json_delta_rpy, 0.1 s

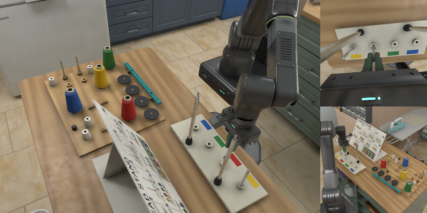R 456 380 121, 1 0 -100, -7 -100 0, 7. Base. Camera 902 659 764, -38 -58 -72, -86 52 4

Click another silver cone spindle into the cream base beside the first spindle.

{"arm": {"position": {"x": -0.4, "y": -0.3, "z": -4.9}, "rotation": {"roll": 0.3, "pitch": 0.1, "yaw": 0.0}, "grip": 0.00}}
